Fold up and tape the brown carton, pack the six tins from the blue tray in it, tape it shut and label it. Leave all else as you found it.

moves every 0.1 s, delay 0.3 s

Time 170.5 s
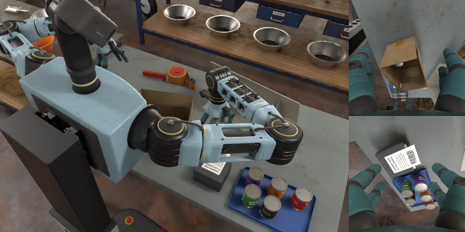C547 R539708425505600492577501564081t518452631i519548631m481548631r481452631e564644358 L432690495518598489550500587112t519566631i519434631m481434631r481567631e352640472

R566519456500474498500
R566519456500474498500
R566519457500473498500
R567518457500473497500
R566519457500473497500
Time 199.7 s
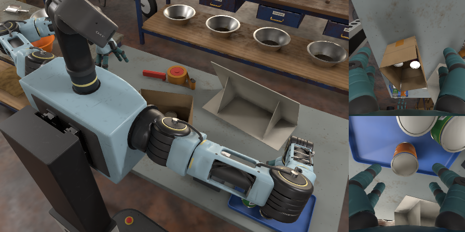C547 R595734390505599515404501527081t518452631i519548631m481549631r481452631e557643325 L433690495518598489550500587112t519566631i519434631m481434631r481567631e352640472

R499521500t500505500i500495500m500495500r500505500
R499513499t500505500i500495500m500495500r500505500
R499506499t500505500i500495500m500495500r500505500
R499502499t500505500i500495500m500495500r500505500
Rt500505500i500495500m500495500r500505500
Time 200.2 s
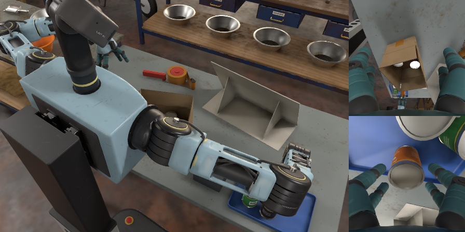C547 R596746391504599515404500527065t518460631i519541631m481541631r481459631e559647330 L433690495518598489550500587112t519566631i519434631m481434631r481567631e352640472

Rt500505500i500495500m500495500r500505500
Rt500505500i500495500m500495500r500505500
Rt500505500i500495500m500495500r500505500
Rt500499500i500499500m500495500r500505500
Rt500499500m500495500r500505500
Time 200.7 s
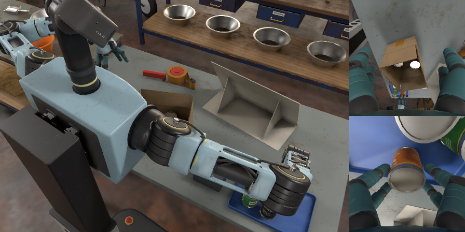C547 R596747391505599515404500527052t518467631i519535631m481534631r481466631e559648331 L433690495518598489550500587112t519566631i519434631m481434631r481567631e352640472

Rm500501500r500505500
Rt500506499i500492499m500493499r500507499
Rt500516496i500477494m500478494r500521494
Rt500524492i500464487m500465486r500534486
Rt500525492i500462485m500463484r500537484
R499498499r500535484
R499493499
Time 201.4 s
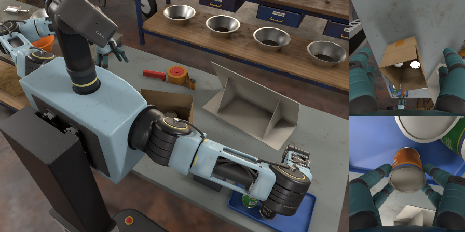C547 R596747391505599515404500527047t519469631i519532631m481529631r481472631e559648330 L433690495518598489550500587112t519566631i519434631m481434631r481567631e352640472

R499484499t499523493i500462485
R499469500
R499454500
R495439501
R489432505
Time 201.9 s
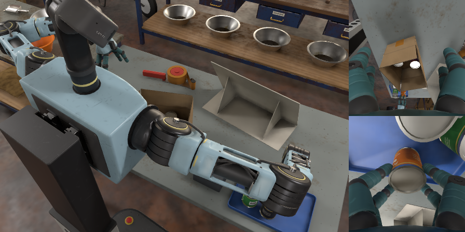C547 R596745391505599515404500527045t519471630i519532631m481528631r481473630e559647330 L433690495518598489550500587112t519566631i519434631m481434631r481567631e352640472

R473439517500499501500
R456453531
R443467542
R437474548
R434478549e513505527
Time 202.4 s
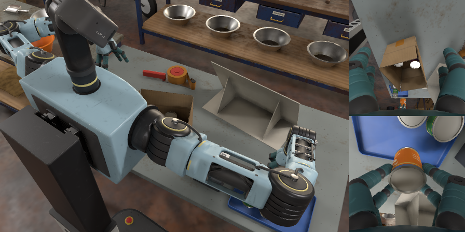C547 R592721393505599515404501528045t519471630i519532631m481528631r481473630e556640321 L433690495518598489550500587112t519566631i519434631m481434631r481567631e352640472

R433479549e516504535
R434479548e516504543
R434479548500499500500
R434479548
R434479549
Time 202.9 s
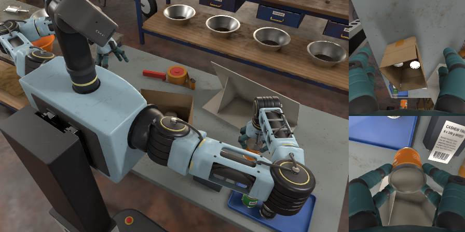C547 R566709412505599515404501527045t519471630i519532631m481528631r481473630e559641329 L433690495518598489550500587112t519566631i519434631m481434631r481567631e352639472

R435480548501499501500
R435479548
R435481547
R435482546e484497574
R437486545
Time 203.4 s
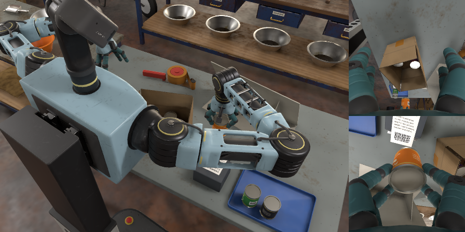C547 R538701434505599514404501526045t519471630i519532631m481528631r481473630e564643355 L433690495518598489550500587112t519566631i519434631m481434631r481567631e352640472

R439490544501499500500
R441495542
R442499540
R444503538501499501500
R445505537
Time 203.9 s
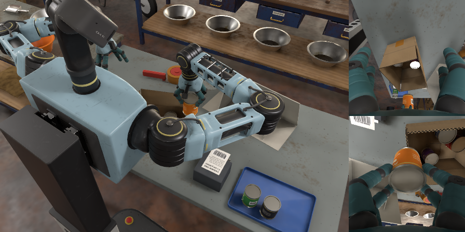C547 R510694454505599514403501526045t519471630i519532631m481528631r481473630e556643387 L432690496518598489550500587112t519566631i519434631m481434631r481567631e352640472

R446507536e452501541
R450507534e452500535
R465505524
hold
R497500502
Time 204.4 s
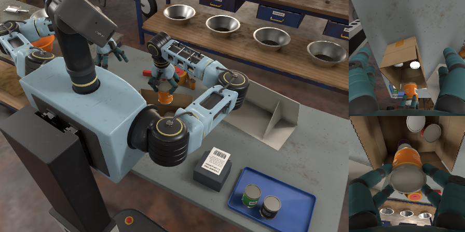C547 R485695471504599514403501525045t519471630i519532631m481528631r481473630e537644409 L432690496518598489550500587112t519566631i519434631m481434631r481567631e352640472

hold
hold
hold
hold
hold
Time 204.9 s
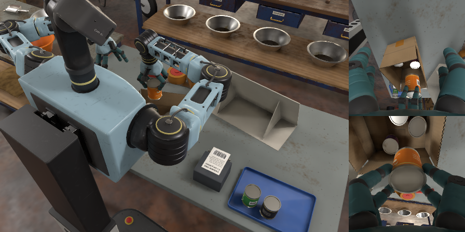C547 R476697477504599515403500525045t519471630i519532631m481528631r481473630e528644415 L432690495518598489550500587112t519566631i519434631m481434631r481567631e352639472

R501499498
R502499498
hold
hold
hold
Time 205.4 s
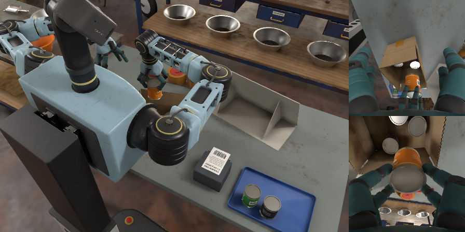C547 R476697477504599515403500525045t519471630i519532631m481528631r481473630e528644415 L432690496518598489550500587112t519566631i519434631m481434631r481567631e352639472

R499519500
R498538501
R496554504
R495556506
R496556505
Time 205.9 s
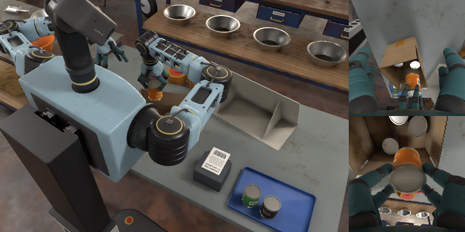C547 R476700478504599515403500525045t519471630i519532631m481528631r481473630e528644415 L432690495518598489550500587112t519566631i519434631m481434631r481567631e352639472

R497556502e485524501
R499556500e486523500
R500555499
R500548498
R500540498
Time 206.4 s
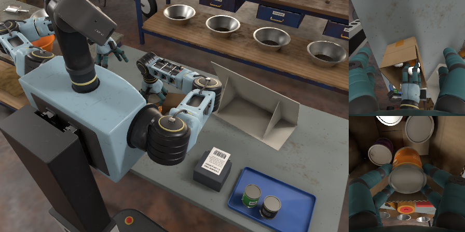C547 R475725480504599514403500525045t519471630i519532631m481528631r481473630e523656415 L432690496518598489550500587112t519566631i519434631m481434631r481567631e352640472

R500530498
R500523498
R501513498t499522494i501462485m501464484r501534485
R501506498
hold
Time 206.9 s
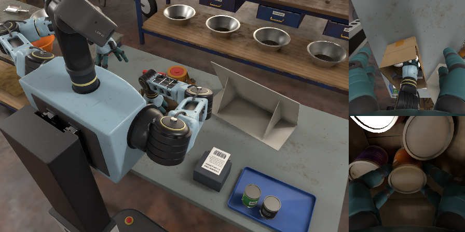C547 R475743480504599515403500525045t519471630i519532631m481528631r481473630e517664414 L432690496518598489550500587112t519566631i519434631m481434631r481567631e352640472

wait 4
R500499498
hold
hold
Rt500512498i501480495m501480495r501518495
Rt500500499i500499500m500499500r500499500
Rt500498500i500502500m500502500r500498500
Rt500496500i500504500m500504500r500497500
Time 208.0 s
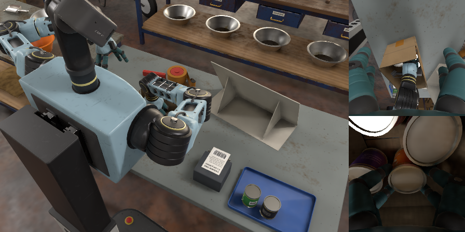C547 R475746480504599515403500525045t519471630i519531631m481528631r481473630e516666414 L432690496518598489550500587112t519566631i519434631m481434631r481567631e352640472

Rt500490501i500510500m500511500r500488500
Rt500481500i500519499m500521499r500478499
Rt500485501i500513500m500516500r500481500
Rt500492500i500507500r500490500
Rm500502500
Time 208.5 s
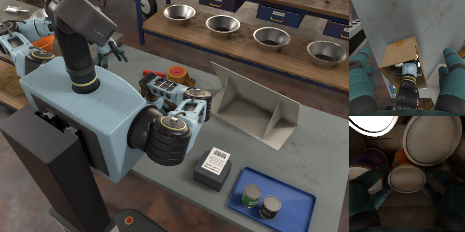C547 R475746480504599515403500525060t519463631i519538631m481535631r481465631e516666414 L432690495518598489550500587112t519566631i519434631m481434631r481567631e352640472

hold
R500496498t499501500
R500489498
R502476497
R504460494
R508446488e527475499
